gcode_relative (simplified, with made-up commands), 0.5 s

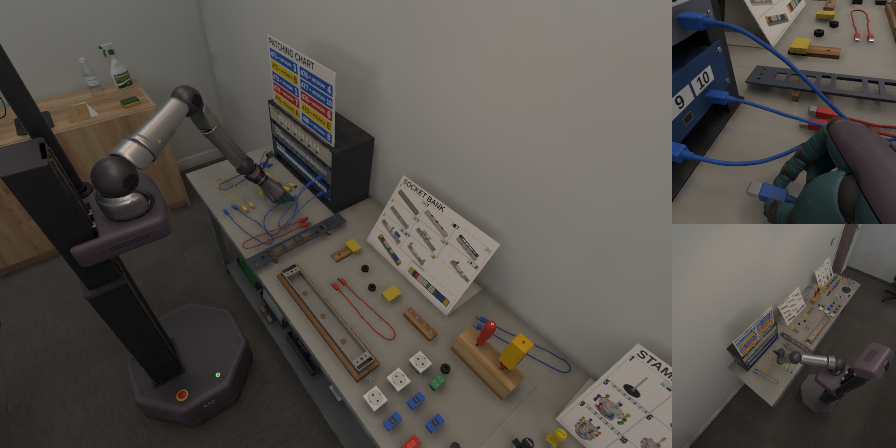R 634 91 817, 61 1 -79, 1 -100 0, 2, tips 16 34 124, 16 58 125, 7 44 64, -10 41 57, -22 40 52. Base. Camera 108 -998 1842, 41 58 -70, 83 -56 2

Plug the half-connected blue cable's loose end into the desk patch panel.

G91 G1 X4.0 Y22.5 Z89.9 A-0.1 B0.4 C-2.4 S0.0
M100 (thumb) 0.7 2.8 -0.9
M100 (index) 0.4 -3.1 -0.6
M100 (middle) 0.1 1.0 -0.2
M100 (ring) -0.6 2.4 -0.9
M100 (little) -0.5 1.3 -0.2
